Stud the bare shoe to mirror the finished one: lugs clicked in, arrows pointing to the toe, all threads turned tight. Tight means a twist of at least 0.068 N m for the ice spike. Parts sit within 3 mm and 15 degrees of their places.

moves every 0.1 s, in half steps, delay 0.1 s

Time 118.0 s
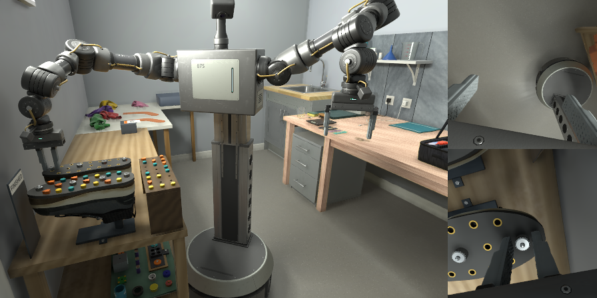C520 R349595464500600500409500458025e362505522 L592564449500600500406500533110e625473496

R500500500500386500500e499502502
R500500500500386500500
R500500500499390502500e500498500
R500500500499410502500
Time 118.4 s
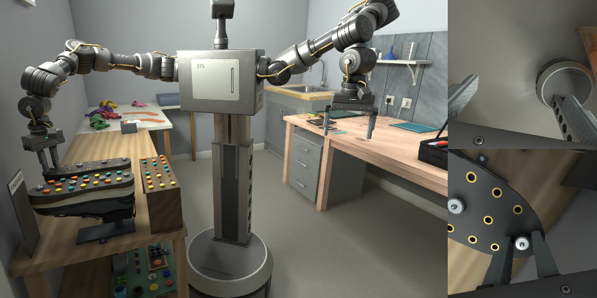C520 R349595465500600500466500406025e362505522 L592564449500600500406500533110e625473496

R500500500500442500482e497506503
R500500500500480500500
R500500500500516500500
R500500500500560500500
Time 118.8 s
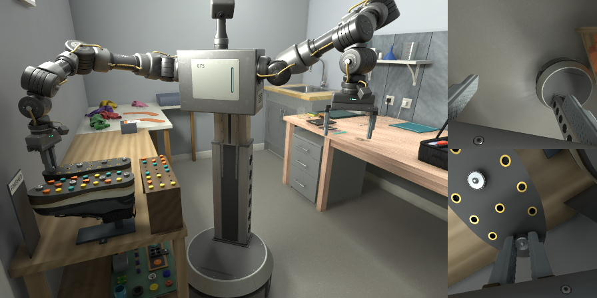C520 R349595465500600500499500400016e362506522 L592564449500600500406500533110e625473496

R500500500500596500500
R500500500500616500500
R500500500500618500500e497512501
R500500500500618500500e500504500
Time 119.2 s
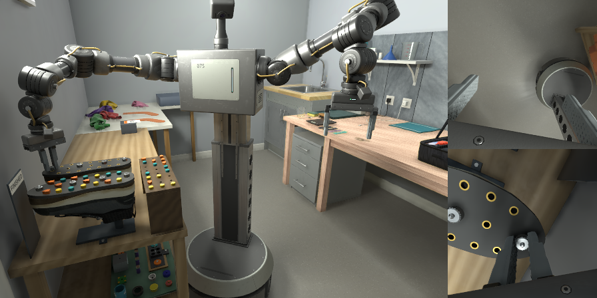C520 R349595465500600500437500422016e361509522 L592564449500600500406500533110e625473496

R500500500500618500500e499500502
R500500500500618500500e500500500
R500500500500616500500e500500500
R500500500498616499500e500496500
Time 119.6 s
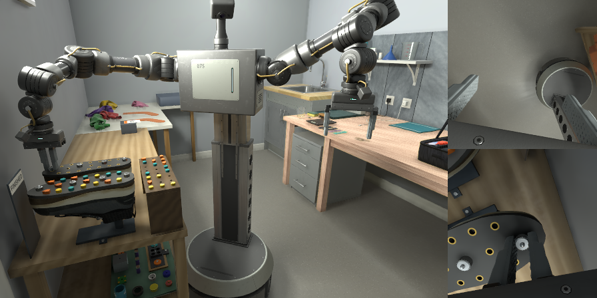C520 R349595465500600500400500494016e361509522 L592564449500600500406500533110e625473496

R500500500498616499500
R500500500500618500500e500500500
R500500500501614498500
R500500500498596499500
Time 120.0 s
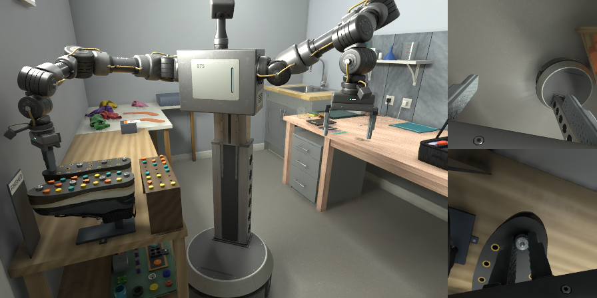C520 R349595465500600500427500569016e361510522 L592564449500600500406500533110e625473496

R500500500498568499510
R500500500500524500509
R500500500500484500500
R500500500500436500500e502484501
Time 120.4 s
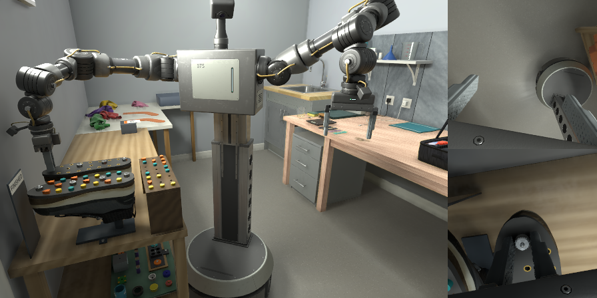C520 R349595465500600500456500590025e360512522 L592564449500600500406500533110e625473496

R500500500500402500500
R500500500500384500500
R500500500500382500500e504480500
R500500500500382500500
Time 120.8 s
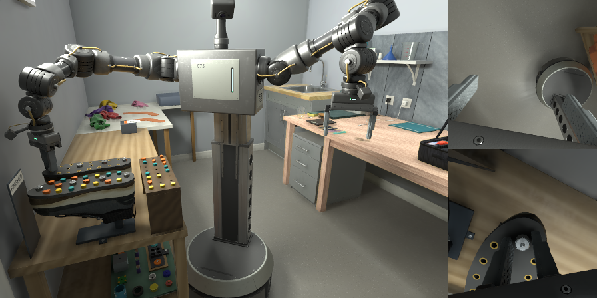C520 R349596465500600500410500543025e361509522 L592564449500600500406500533110e625473496

R500498500500382500500
R500500500500382500500e503492499
R500500500500382500500
R499500502500380500500e501500498
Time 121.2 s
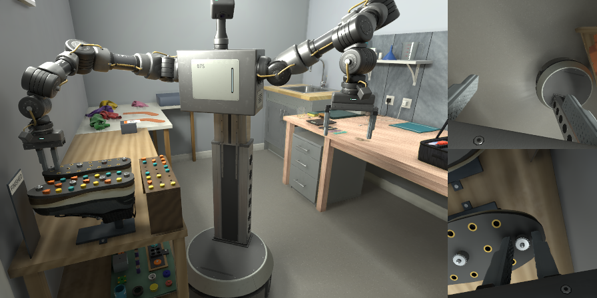C520 R349596465500600500407500462025e362505522 L592564449500600500406500533110e625473496

R500498500500382500500e497506503
R499500502500382500500
R500502500500386500500e500502500
R500500500499408502500
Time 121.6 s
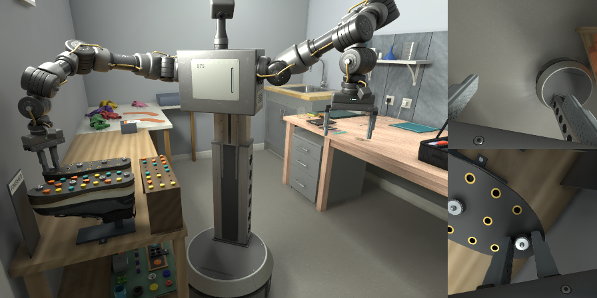C520 R349596465501600500466500406025e362505522 L592564449500600500406500533110e625473496

R500500500499440502482
R500498500500480500500e497506503
R500500500500516500500
R500500500500560500500
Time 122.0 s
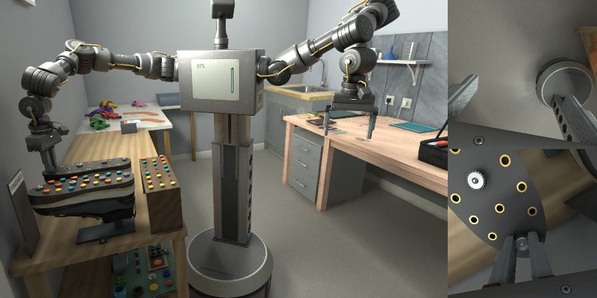C520 R349595465500600500498500400016e362505522 L592564449500600500406500533110e625473496

R500500500500596500500
R500500500500614500500
R500500500500618500500e497512501
R500500500500618500500e500504500
